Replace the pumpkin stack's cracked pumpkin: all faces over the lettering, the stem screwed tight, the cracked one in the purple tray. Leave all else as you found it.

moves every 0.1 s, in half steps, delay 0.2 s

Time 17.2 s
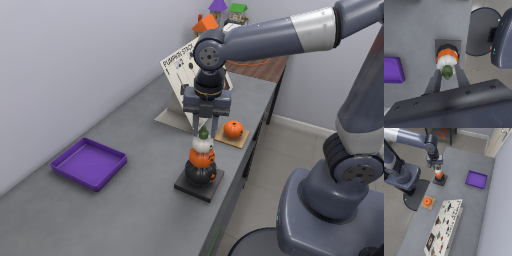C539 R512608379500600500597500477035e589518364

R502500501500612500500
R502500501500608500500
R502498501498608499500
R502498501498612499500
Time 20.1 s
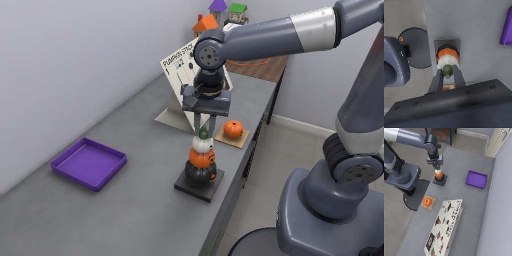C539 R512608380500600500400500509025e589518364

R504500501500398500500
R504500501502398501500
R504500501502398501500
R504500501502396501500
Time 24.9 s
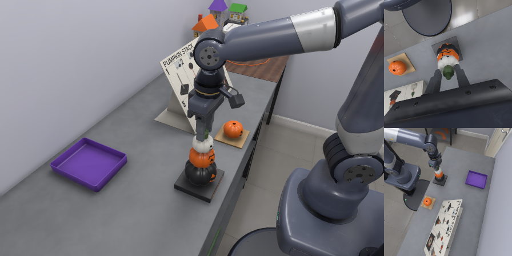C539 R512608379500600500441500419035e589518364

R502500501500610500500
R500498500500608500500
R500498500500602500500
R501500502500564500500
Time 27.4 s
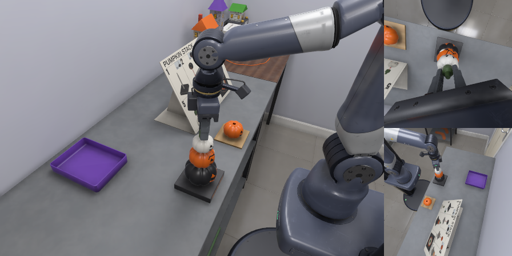C539 R512608379500600500516500401024e589519364

R505500504500390500500
R503500503500390500500
R503500503502390501500
R503500503501390502500
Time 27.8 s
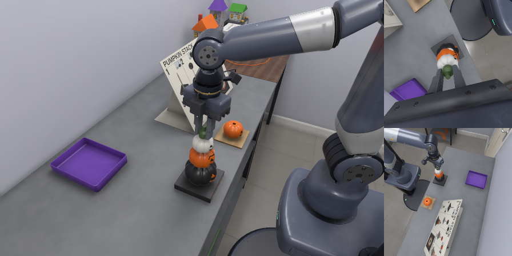C539 R512608379500600499583499445024e589518364

R503502503501388502500
R503502503501388502500
R503502503502390501500
R503502503501388502500
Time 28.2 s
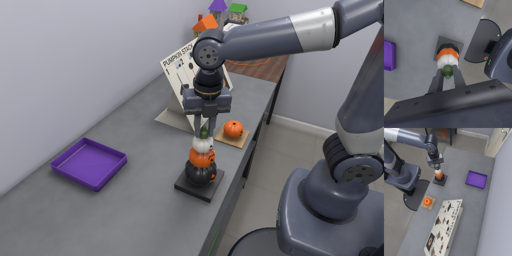C539 R512608379500600500597500524024e589518364

R501500502499396502500
R501498502500436500500
R501494502500478500500
hold
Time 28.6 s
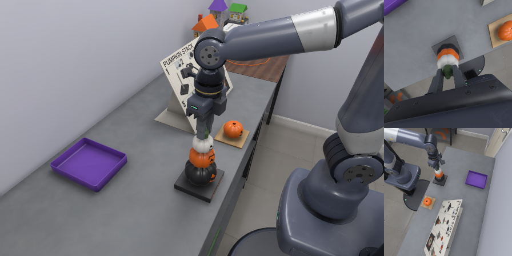C539 R512608379500600500549501587024e589518364

hold
hold
R495474509500504500500
R488460519502506501500
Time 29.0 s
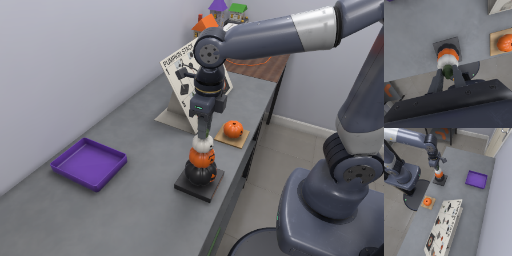C539 R512607379500600499541501591024e590518364

R472492540502512501500
R462544552500516500500
R459572555500518500500
R465580548502518501500
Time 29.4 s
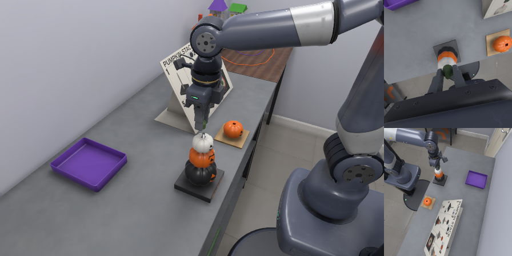C539 R509603384500600500545500589024e587519365

R473584544501518502500
R475586543501516502500
R475586543500516500500
R475586543500516500500
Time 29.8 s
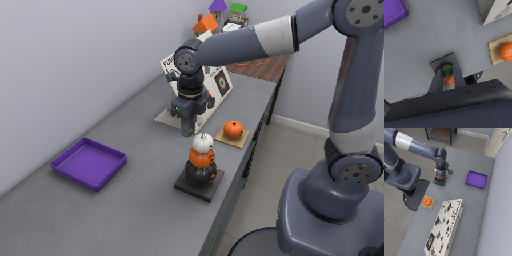C539 R501620395500600500557500582024e573523371

R478588540499516502500
R482586532499514502500
R490580520500510500500
R495566509502506501500
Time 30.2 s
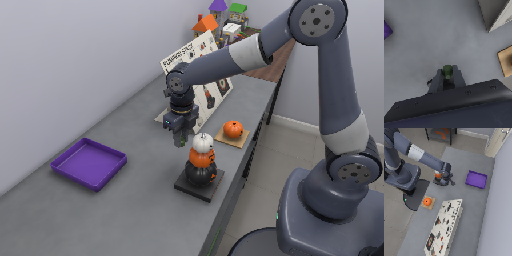C539 R496640404500600499566500575024e559531378

R499544502
R502530499
hold
R502504499
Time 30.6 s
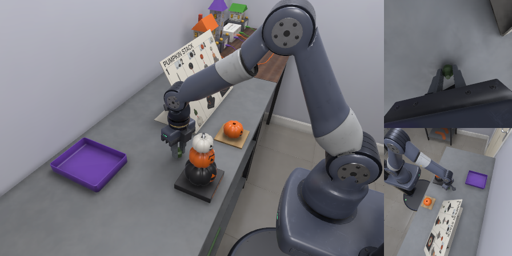C539 R494654407500600500570500571024e550537383

hold
hold
R502504499500500500518
hold
hold
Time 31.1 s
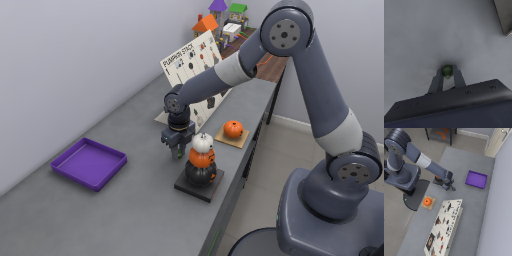C539 R494656406500600500570500571025e550538383

hold
hold
hold
R502468501499500502538
R502434499503500505500
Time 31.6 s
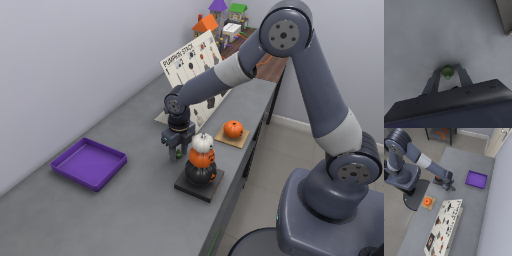C539 R494656406500600500570500571042e550538383

R504412493511500512500
R506406485516500517500
R511404476519500522500
R513408470521500523500
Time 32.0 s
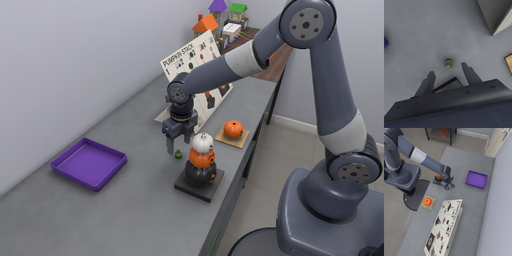C539 R494642405494600506570500571070e557532379

R516416465523498523500
R519424462524498526500
R524432461522498525500
R526440460522498525500
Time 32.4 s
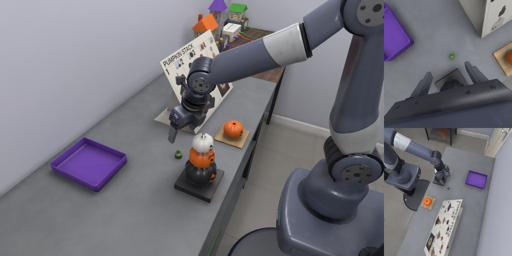C539 R497623398476595522569501572080e577522368

R531452457522498525500
R536462454522498525500
R539474457523498523500
R541486460523498523500
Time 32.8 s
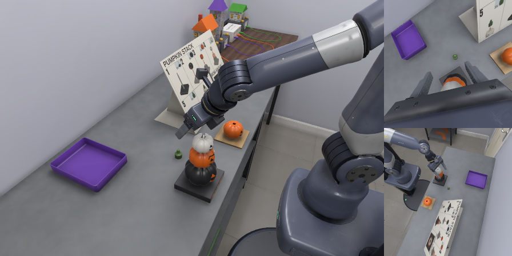C539 R503611389459583537568501573080e597518362

R540494463523498523500
R536496469519498522500
R521498483511498513500
R505500495
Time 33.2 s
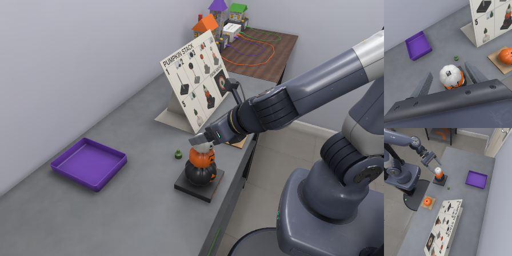C539 R512607380445567550567500575080e610517362

hold
hold
R491522510
R483542516
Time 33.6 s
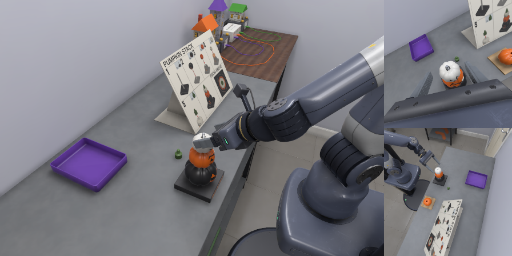C539 R513607378442563551566500575080e612518363

R483548516
R488540511
R493524509
R499506504
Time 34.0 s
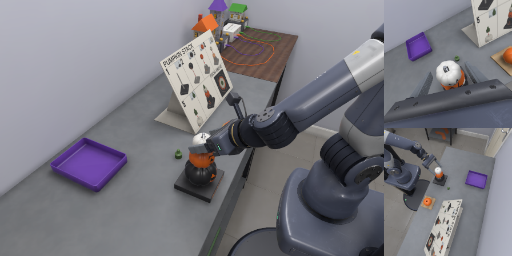C539 R510616381442563551566500575080e603517361

hold
R502498501500500500463
hold
hold
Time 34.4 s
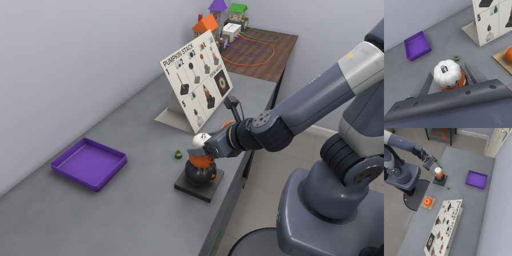C539 R510618382442563551566500575080e599517360

hold
hold
hold
hold
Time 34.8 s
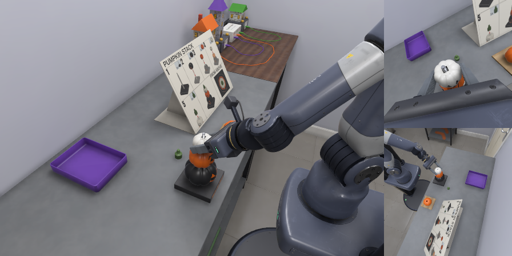C539 R510617381442563551566500575056e599517360

hold
R499466502
R499432502
R500414500499500502500
R494418492
R475458464
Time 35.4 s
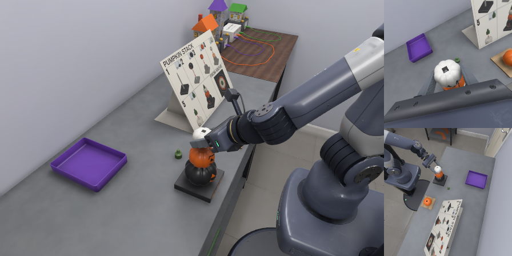C539 R510610382442563551566500575056e606517362

R456504435500502500500
R450546427
R453570430500502500500
R464584444500502500500
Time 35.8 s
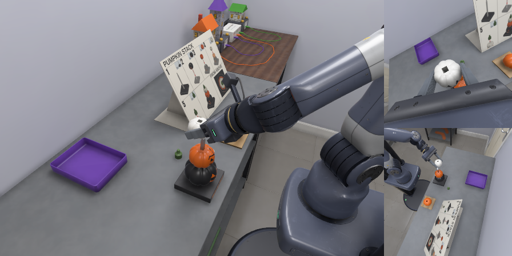C539 R504601374442563552567500574056e606517362

R471592450498502499500
R473594455498504499500
R475596455
R475596455500502500500
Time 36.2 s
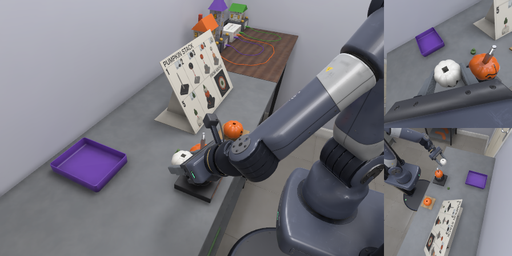C539 R495619361443563553568500573056e582520352

R478596460500502500500
R485590473499502502500
R495578488498502501500
R501558498
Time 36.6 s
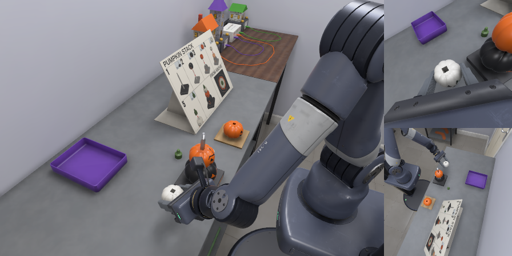C539 R489640351445563555570499571056e561531339

R502534501
R502516501
hold
hold
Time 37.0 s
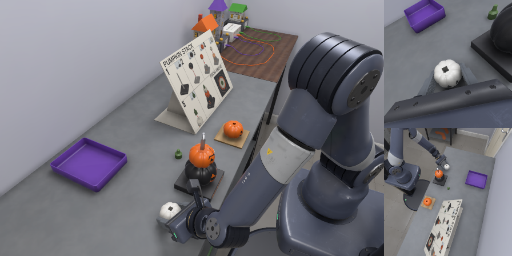C539 R488653349445563555571500570056e552539333

R501504502500500500518
hold
hold
R501498502498500499500
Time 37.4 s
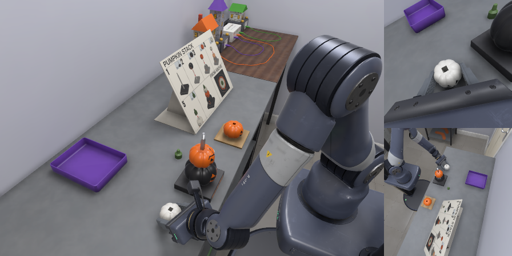C539 R489654349445562555571500570062e551540332

R502498501
hold
hold
hold
R512466493500500500522
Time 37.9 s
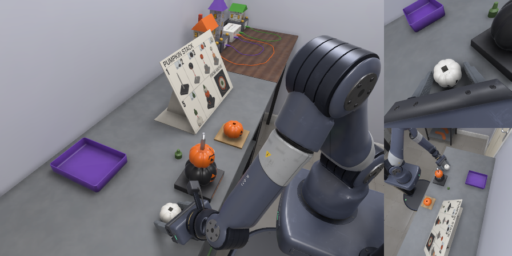C539 R488654349445563555571500570074e551540332

R527434487
R548422499
R565424519500502500500
R573428536
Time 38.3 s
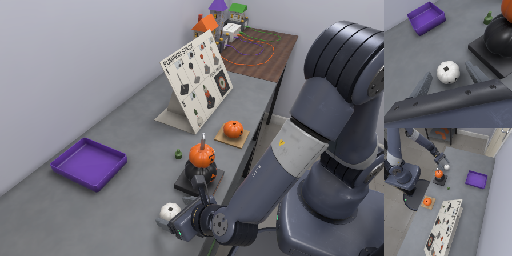C539 R492645347445563555571500571088e557535334

R573436544500500500500
R570436553500498500500
R559436563501496498500
R538446578501496498500
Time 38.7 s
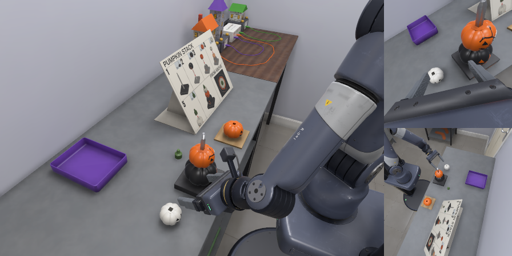C539 R508630355445563555571501571096e577523344

R516458588502494501500
R495474582502494501500
R483488566500494500500
R487496538
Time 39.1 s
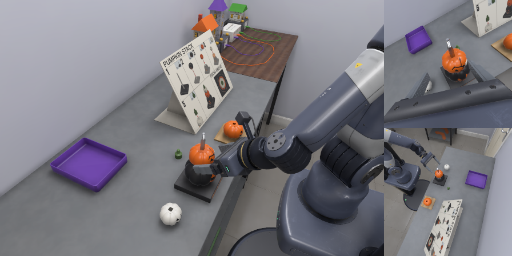C539 R515619372443563552568500574096e598517359

hold
hold
hold
hold
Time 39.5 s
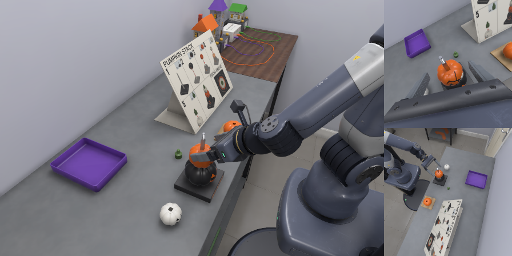C539 R513618379442563551566500575096e601517361

R498500501
hold
R498500501
R500500500
hold
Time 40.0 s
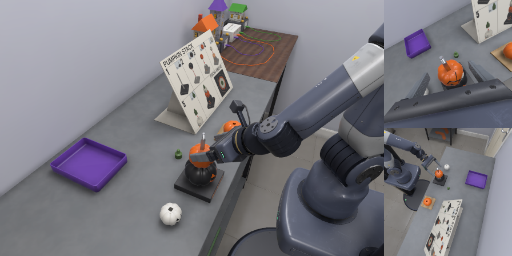C539 R513618379442563551566500575096e601517361

hold
R493524509
R487548515
R485554515
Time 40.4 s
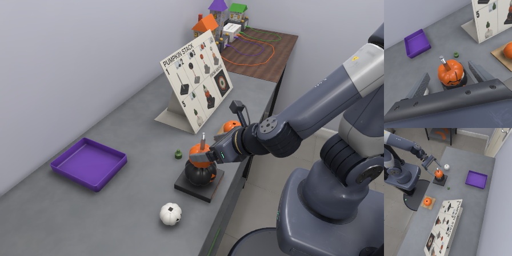C539 R512619379442563551566500575096e601517360

R488544511
R494526507
R499508502
hold
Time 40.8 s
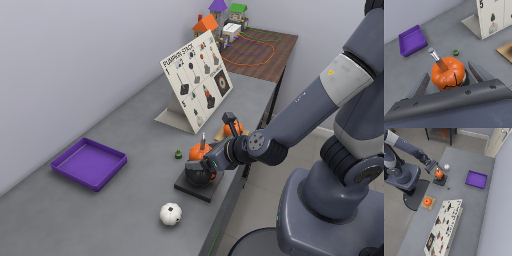C539 R509630381442563551566500575096e586519358

R502498501500500500463
hold
hold
hold
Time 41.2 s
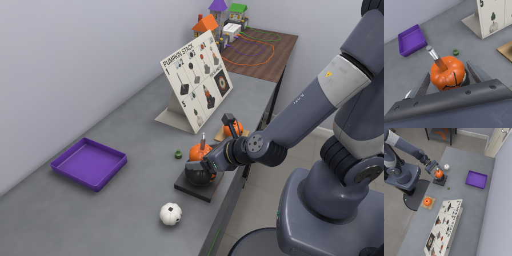C539 R509630381442563551566500575086e585519358

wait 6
R501498502
hold
hold
hold
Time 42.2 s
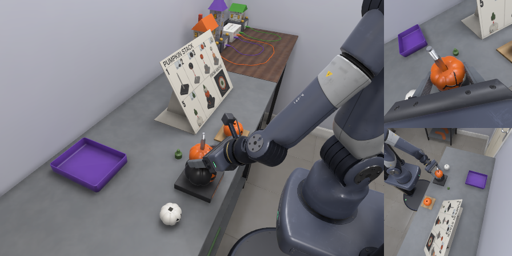C539 R509630381442563551566500575072e585519358

R502466501
R501434502
R501416502
R499412502
R502410501
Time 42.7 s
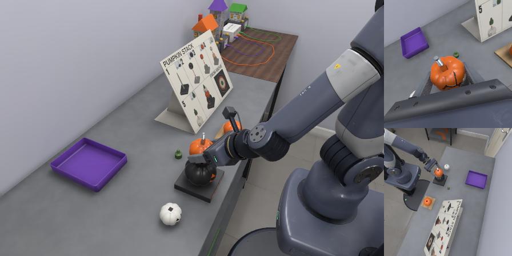C539 R510623381442563551566500575072e594518359

R496416501
R472434504501498502500
R443456509501496502500
R419496512500496500500
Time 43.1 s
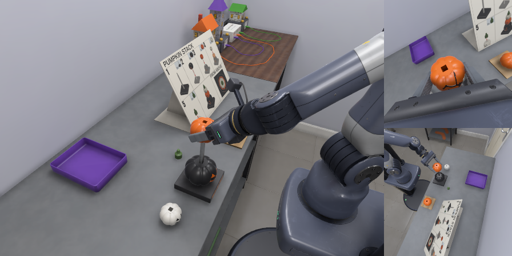C539 R509604381442564551566500575072e611518363

R407528513500496500500
R402544514502496501500
R402548514502496501500
R403548512499496502500
